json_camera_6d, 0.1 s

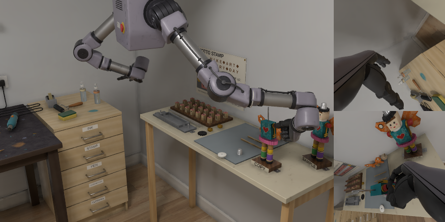R 445 66 1554, -66 5 75, 71 38 59, 0, tips 14 43 106, 21 50 107, 5 44 72, -11 40 64, -27 38 58. L -242 -189 2211, -83 29 47, -46 10 -88, 96, tips 15 12 123, 26 -105 124, 5 -106 125, -16 -106 122, -40 -102 103. Base. Camera 1643, -3 -93 -37
{"right": {"position": [0.445, 0.066, 1.554], "rotation": [0.262, -0.922, 0.285, 0.709, 0.384, 0.591], "gripper": 0.000, "thumb": [0.014, 0.043, 0.106], "index": [0.021, 0.050, 0.107], "middle": [0.005, 0.044, 0.072], "ring": [-0.011, 0.040, 0.064], "little": [-0.027, 0.038, 0.058]}, "left": {"position": [-0.242, -0.189, 2.211], "rotation": [0.308, 0.950, -0.052, -0.461, 0.102, -0.881], "gripper": 0.096, "thumb": [0.015, 0.012, 0.123], "index": [0.026, -0.105, 0.124], "middle": [0.005, -0.106, 0.125], "ring": [-0.016, -0.106, 0.122], "little": [-0.040, -0.102, 0.103]}, "base": [0.000, 0.000, 0.000]}

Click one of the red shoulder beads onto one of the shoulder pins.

{"right": {"position": [0.438, 0.066, 1.563], "rotation": [0.257, -0.924, 0.282, 0.702, 0.379, 0.603], "gripper": 0.000, "thumb": [0.020, 0.061, 0.094], "index": [0.020, 0.031, 0.093], "middle": [0.005, 0.044, 0.069], "ring": [-0.011, 0.040, 0.061], "little": [-0.027, 0.038, 0.057]}, "left": {"position": [-0.244, -0.190, 2.212], "rotation": [0.306, 0.951, -0.050, -0.461, 0.102, -0.881], "gripper": 0.096, "thumb": [0.015, 0.012, 0.123], "index": [0.026, -0.105, 0.124], "middle": [0.005, -0.106, 0.125], "ring": [-0.016, -0.106, 0.122], "little": [-0.040, -0.102, 0.103]}, "base": [0.000, 0.000, 0.000]}
